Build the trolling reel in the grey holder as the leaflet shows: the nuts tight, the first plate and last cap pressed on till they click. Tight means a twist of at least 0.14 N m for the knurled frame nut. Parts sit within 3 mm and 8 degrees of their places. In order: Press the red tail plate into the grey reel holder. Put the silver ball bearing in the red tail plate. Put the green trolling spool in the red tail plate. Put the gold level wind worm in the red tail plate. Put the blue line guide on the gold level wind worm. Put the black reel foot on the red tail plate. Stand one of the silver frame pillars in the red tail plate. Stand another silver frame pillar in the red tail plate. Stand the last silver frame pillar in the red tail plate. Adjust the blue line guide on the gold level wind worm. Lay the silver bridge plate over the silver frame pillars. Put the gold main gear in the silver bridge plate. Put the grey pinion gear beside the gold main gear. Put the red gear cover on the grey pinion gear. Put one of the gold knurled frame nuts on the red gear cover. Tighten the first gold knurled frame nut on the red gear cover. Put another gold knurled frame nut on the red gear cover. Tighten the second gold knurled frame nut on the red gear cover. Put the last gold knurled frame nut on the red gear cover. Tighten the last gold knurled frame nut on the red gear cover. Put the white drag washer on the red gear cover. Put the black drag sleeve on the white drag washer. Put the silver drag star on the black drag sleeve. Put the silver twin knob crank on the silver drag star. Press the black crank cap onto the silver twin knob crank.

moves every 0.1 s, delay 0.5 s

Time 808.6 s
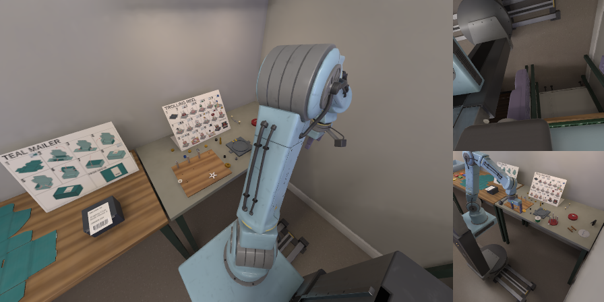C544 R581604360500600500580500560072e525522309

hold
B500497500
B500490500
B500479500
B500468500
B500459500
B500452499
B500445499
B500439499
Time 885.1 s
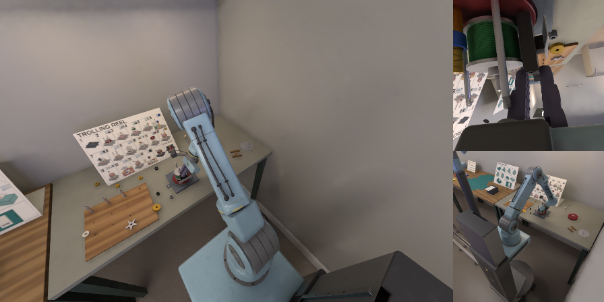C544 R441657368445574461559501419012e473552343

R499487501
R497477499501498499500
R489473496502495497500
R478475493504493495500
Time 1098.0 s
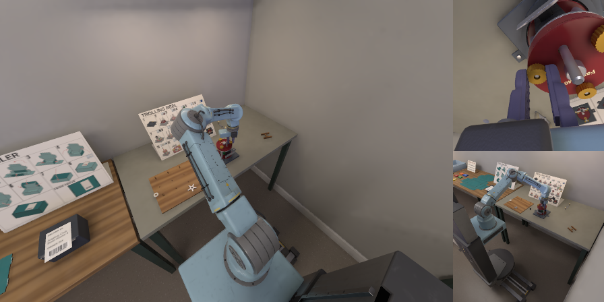C544 R509651422500600501400500496018e463579357

hold
hold
R501500500500501500510
R501500500500501500508
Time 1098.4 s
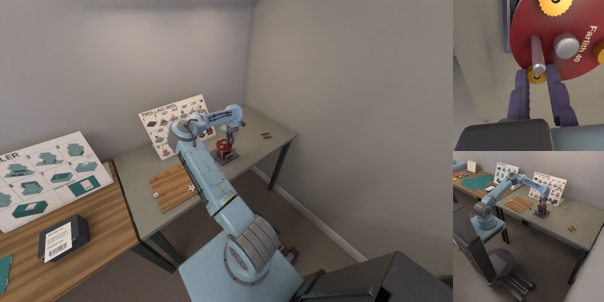C544 R508651421500600501424500565018e457589357

hold
hold
hold
R500500499
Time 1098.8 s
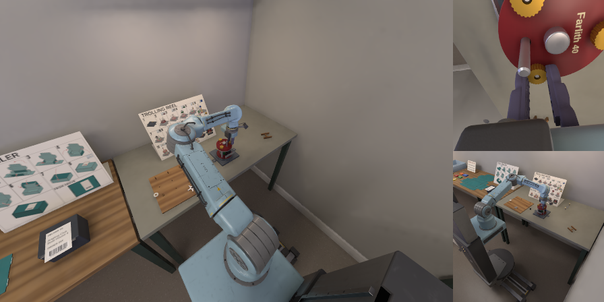C544 R508651421501600501434500575019e457590357

R501498498
R501488499
R500477499
R493471494500496500500
R484469488500492500500
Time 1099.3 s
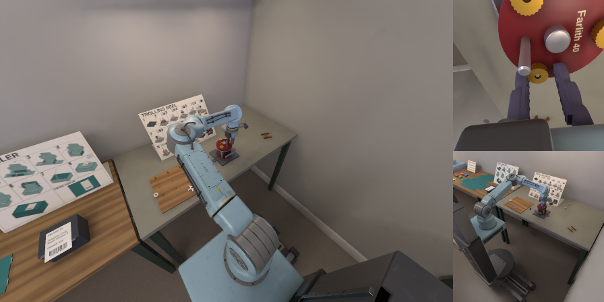C544 R508651421501600501434500575027e457590357

R474473480500489500500
R466481474500486500500
R461489471499484500500
R461495471499484500507
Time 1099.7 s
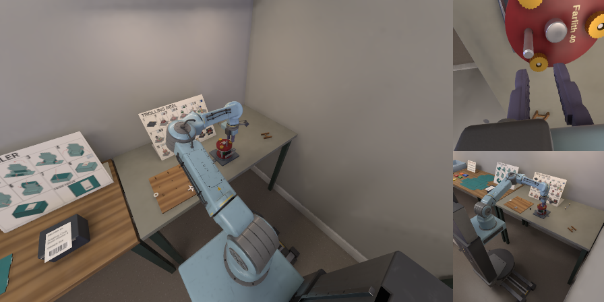C544 R507643419501600501433500574027e457584355

R461499471500483500500
R461500471500483500500
R462500472499482500500
R462500473499482500500
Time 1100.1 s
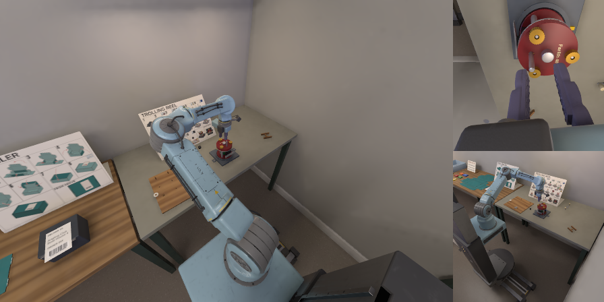C544 R494635409500600501420500559027e449574342

R462500473500482500500
R462500472500481500500
R462500472500480500500
R461500473500480500500
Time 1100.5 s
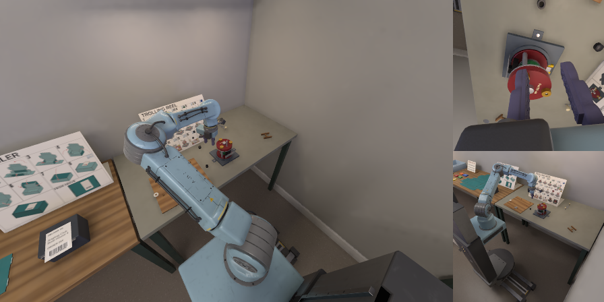C544 R477634397500600501407500536034e440569325

R462501474500481500500e493497468
R461503473499481500500e493498468
R462506473499482500500e495499471
R462508473500481501500e495500471
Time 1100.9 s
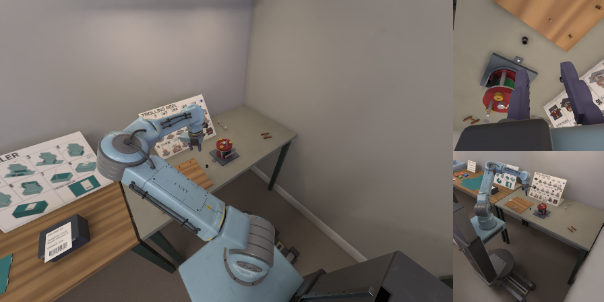C544 R460634385500600501400500508034e435565309

R463511473500481501500
R462515473500482500500
R463520475500483500500
R464524475500483500500
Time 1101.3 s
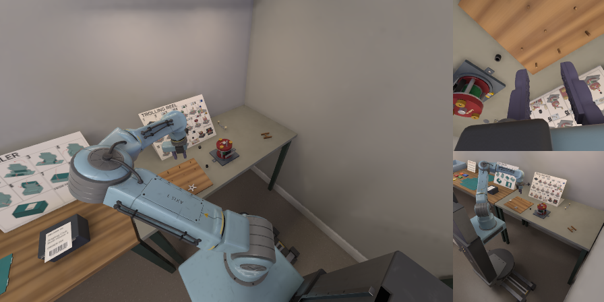C544 R443636374501600500402501479034e432564295

R466530476500483500500
R470535479500485500500
R477537485500487500500
R483537489500489500500
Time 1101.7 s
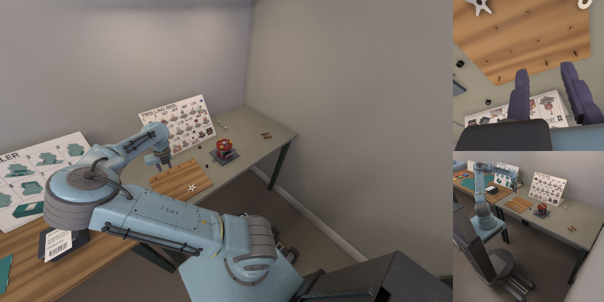C544 R427642363500600501411500454034e429567284

R490530494500492501500
R496522497500495501500
R500511499
R500504500500499500500
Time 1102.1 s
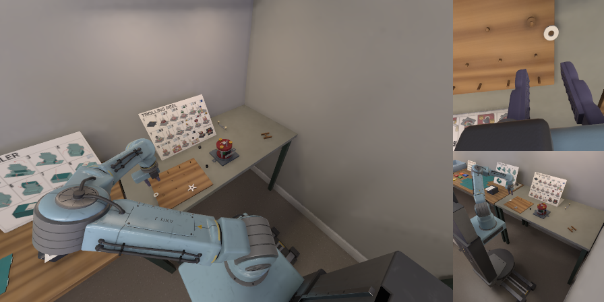C544 R414656354501600501424501435034e425575278

hold
hold
R501503499
R501506499
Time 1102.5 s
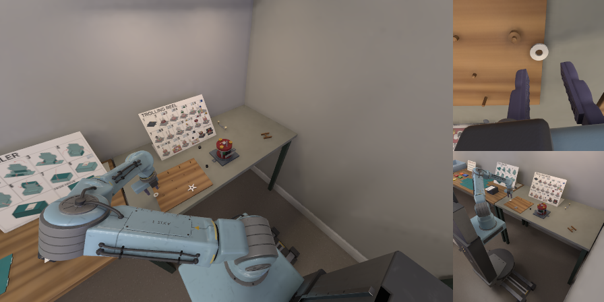C544 R411666352500600501430501428034e422580279

R501511500
R500514500
R500514500
R500511500
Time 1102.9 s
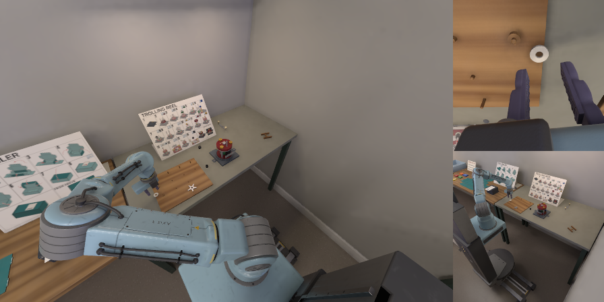C544 R411667352500600501430501428034e422581279

R500508500
R500505500
R499502499
hold
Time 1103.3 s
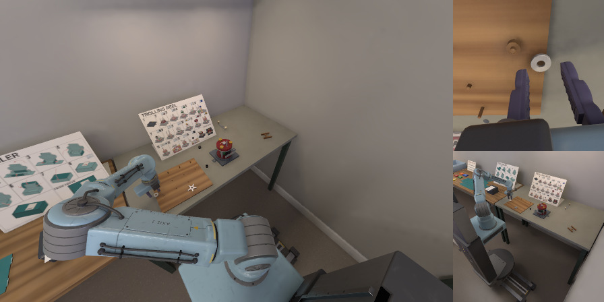C544 R412672352500600501431501428034e421584279

R499500499
R500500500500500500484
R500500500
hold
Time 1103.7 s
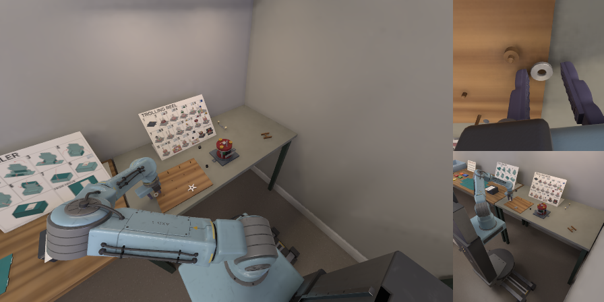C544 R411675352500600501431501428034e420586280

hold
hold
hold
R500500500500500500492
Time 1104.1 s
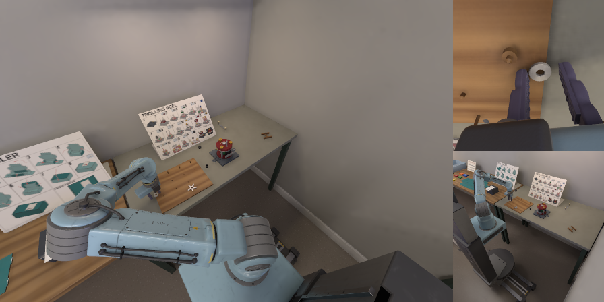C544 R411675352500600501431501428023e420586279

hold
hold
hold
hold
hold
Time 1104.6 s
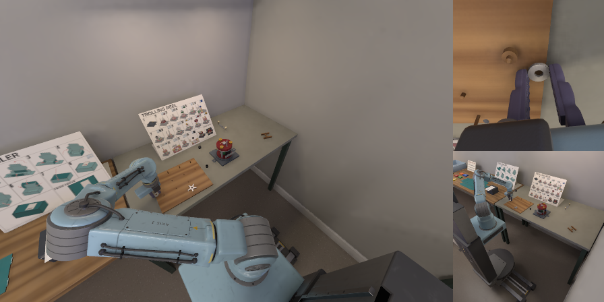C544 R411675352500600501431501428022e420586279

R500488500
R502475501500499500500
R507463505500497500500
R513457511499496500500
R522456517499495500500e516468512
R529461522500494500500
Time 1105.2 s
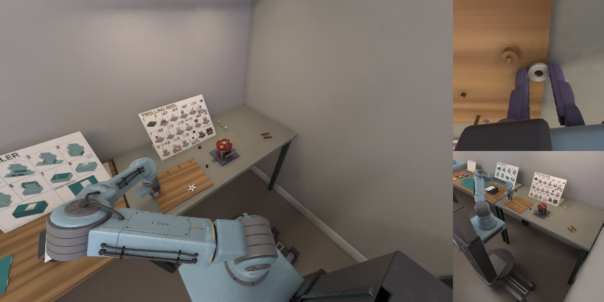C544 R411674352500600501431501428022e421584279

R532467525500493500500
R535471527500493500500
R538475530500493499500
R538478529500493499500
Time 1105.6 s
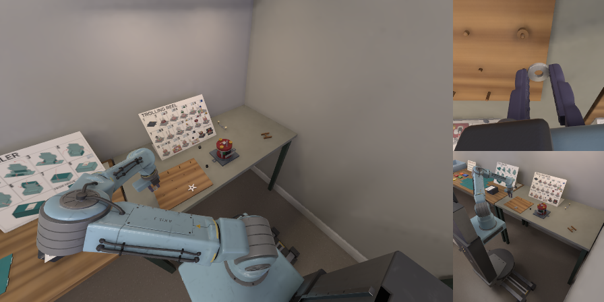C544 R415658355499600501434500425022e427571282

R539481530500492500500
R541483531500492500500
R540486532500492500500
R540488532500492500500
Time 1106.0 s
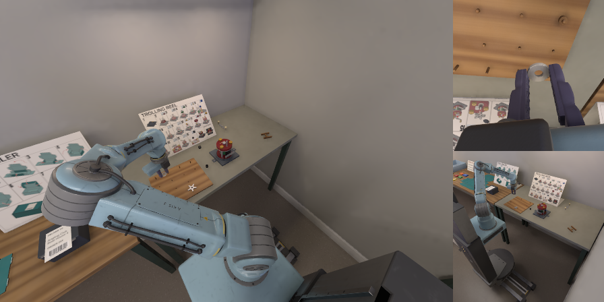C544 R430644366499600501442500419022e435560292

R541490531500492500500
R542492532500492500500
R541494532500492500500
R541495532501493500500
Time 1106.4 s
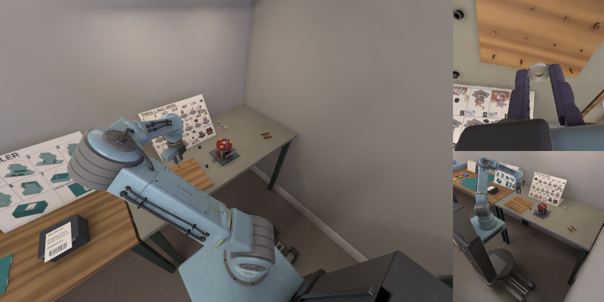C544 R448636379500600500452500412022e444552305

R542497532501493499500
R542498532500493500500
R543501533500493500500
R542505532500494500500e521511535
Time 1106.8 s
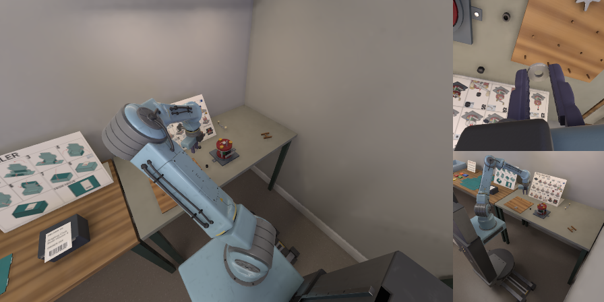C544 R466632392500600500463500407022e454549320

R537510528500495500500e518514532
R532514525501496500500
R521515516501497500500
R511513509500498500500
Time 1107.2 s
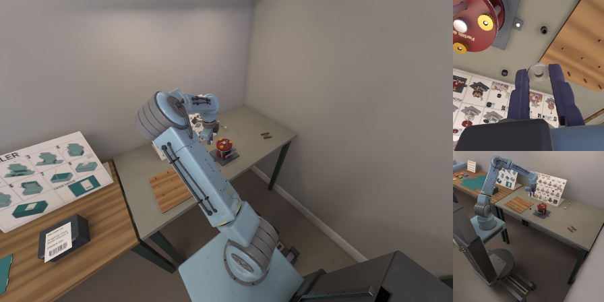C544 R484630406500600500474500404022e465551335

R503508503
hold
hold
hold
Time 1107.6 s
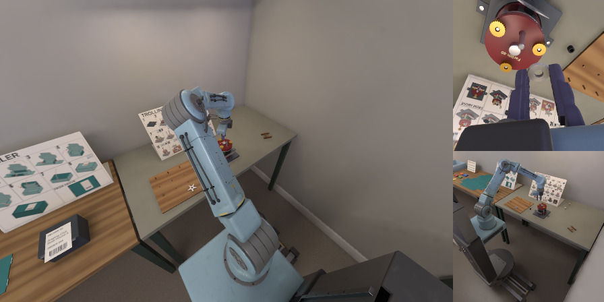C544 R500635417500600500480501402022e472556347

R500503500
R500505500
R500507500
R500507500
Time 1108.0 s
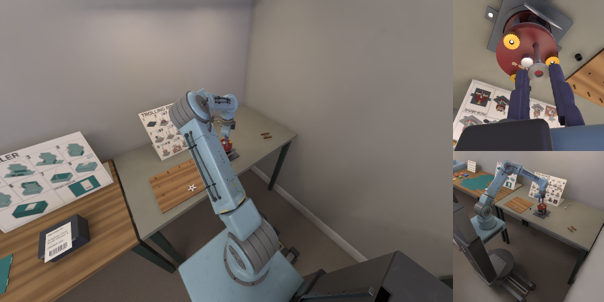C544 R501638419500600500482500402022e472558348

R500508500
R500508500
hold
hold
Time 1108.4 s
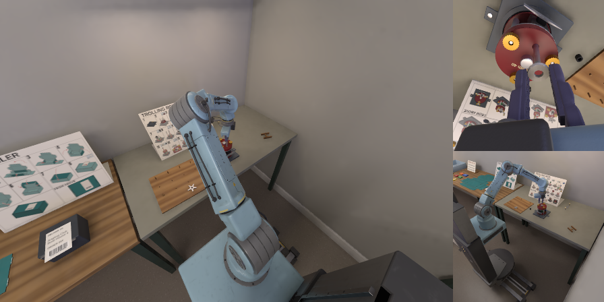C544 R501639419500600500482500402022e472558349

R500500500
hold
hold
hold
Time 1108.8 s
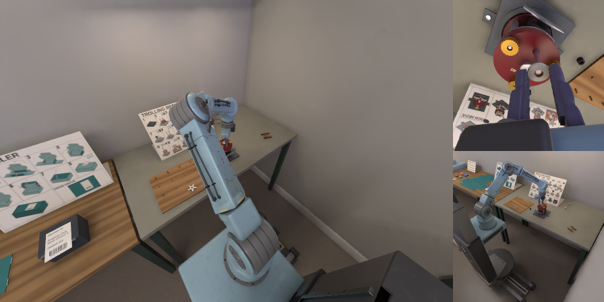C544 R501643419500600500482500402022e472560350

R500504500
R500508500
R500514500
R500516500
R500515500
R500511500
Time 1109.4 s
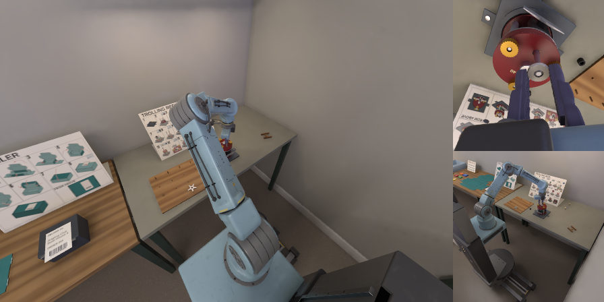C544 R501643419500600500482500402022e471560350

R500508500
R500505500
hold
hold
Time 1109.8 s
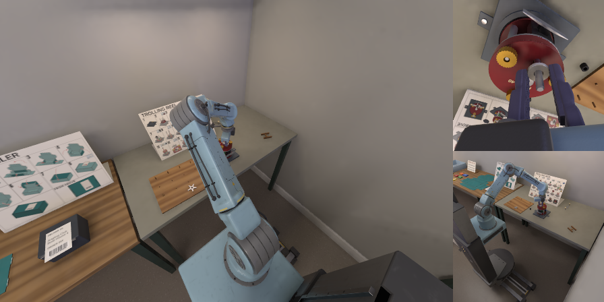C544 R501650419500600500482500402022e471563352

R500500500
hold
R500500500500500500510
R500500500500500500506
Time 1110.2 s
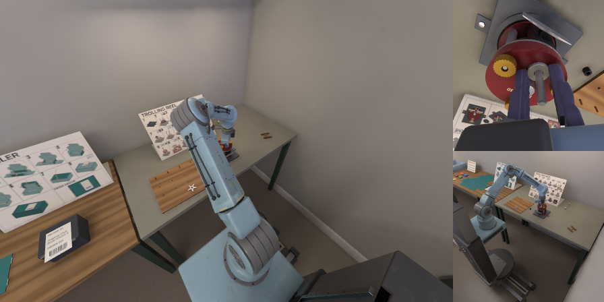C544 R501652419500600500482500402022e471564352

hold
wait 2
R500499501
R500497501
R500487501
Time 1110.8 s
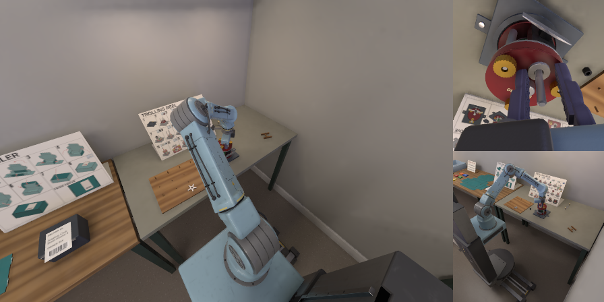C544 R501652419500600500482500402028e471564352

R500477500
R500471499
R498471498
R489476493
R477484485500500500497
R466497477
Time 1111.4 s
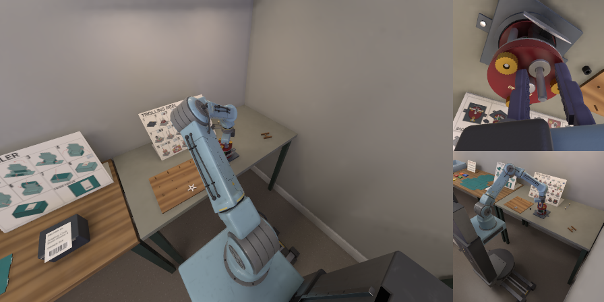C544 R501648419500600500482500402028e471562351

R460509473500501500500
R460522473e470505478
R463532476500501500500e470512484
R470542480
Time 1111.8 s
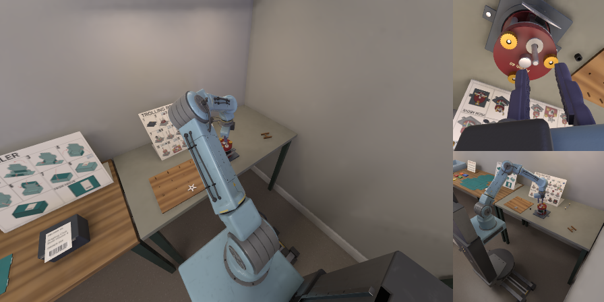C544 R498637417500600500482500402028e470555344

R476547484500501500500
R484546489
R490544493
R495532497
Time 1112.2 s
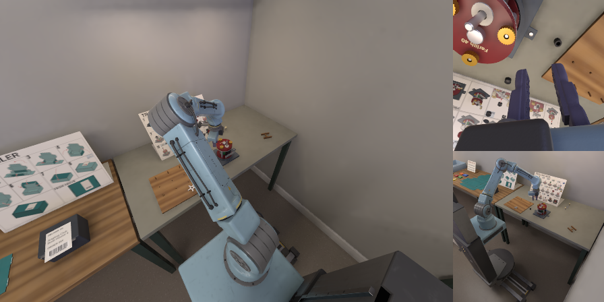C544 R481643406500600501481501402025e458557335

R498521499
R500510500
hold
R500500500
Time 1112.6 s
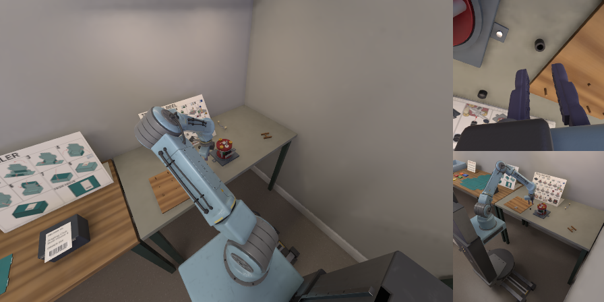C544 R472663400500600501480501402025e450566336

hold
hold
hold
R500503500
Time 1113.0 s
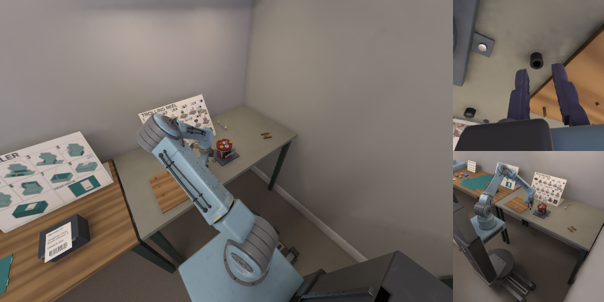C544 R471671399500600501480501402025e449570338

R500508499
R500511499
R500511500
R500509500
R500506500
R500503499
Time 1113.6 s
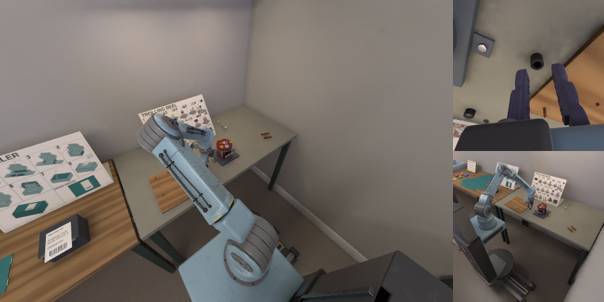C544 R471671399500600501480501402025e449570339

R500501499
hold
R499500499
R499500499500501500476
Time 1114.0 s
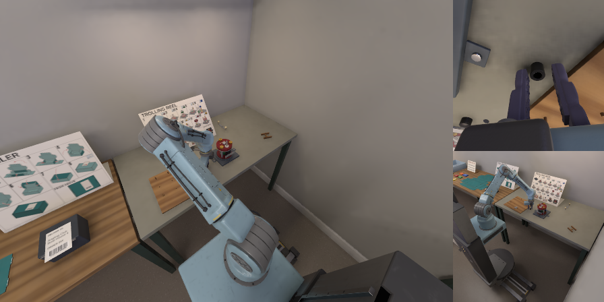C544 R471676399500600501480501402025e449573340

R500500500
hold
hold
hold
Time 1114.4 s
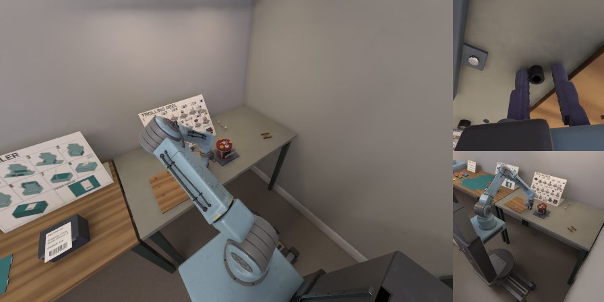C544 R471676399500600501480501402025e448573340

hold
hold
hold
R500488500
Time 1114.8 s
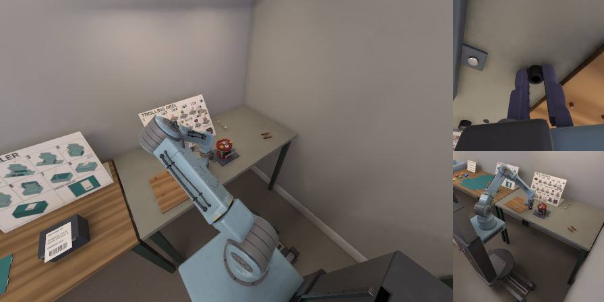C544 R471676399500600501479501402015e448573340

R501475500
R503461502500502500500
R507453505500504500500
R512449508500504500500
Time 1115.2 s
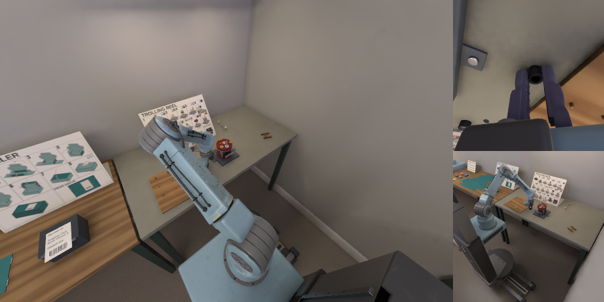C544 R471676399500600501479501402015e448573340

R517452510500505500500
R523455515500505500500
R529460518500505500500e518489506
R535469522500506500500e519495514
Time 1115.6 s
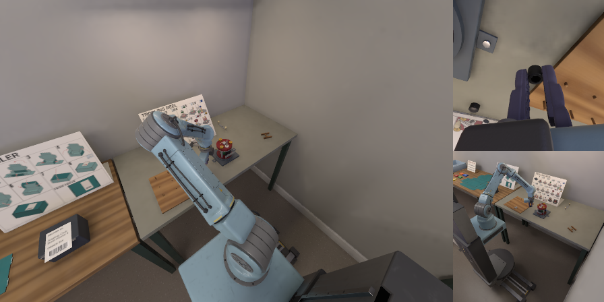C544 R472661400500600501476501403015e451564335

R538477525500505500500
R538490525500504500500
R535501522500503500500
R523509515500502499500
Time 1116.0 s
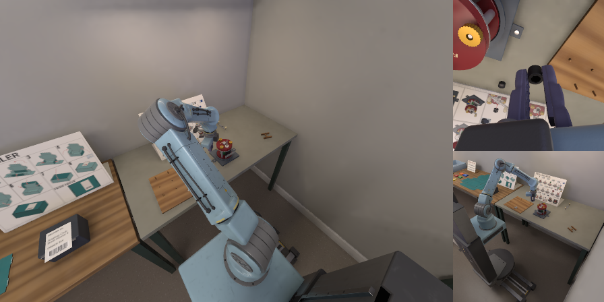C544 R482641405500600501469501405015e459555335

R512511508
R504508503500501500500
hold
hold
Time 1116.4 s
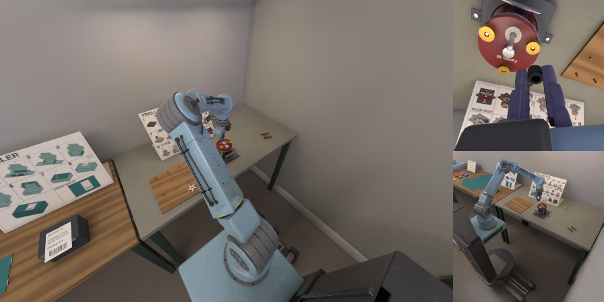C544 R498636415500600500463500407015e469557345

hold
hold
R500503500
R500506500
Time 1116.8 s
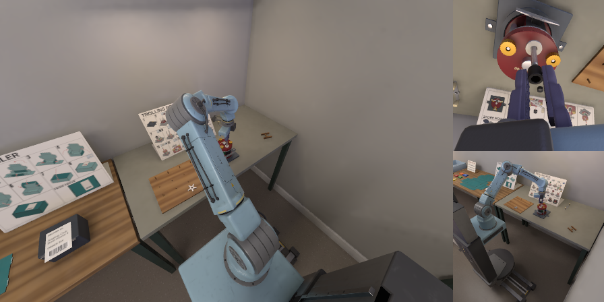C544 R502639418500600500461500408015e470559348

R500507500
R500505500
R500505500
R500506500
R500510500
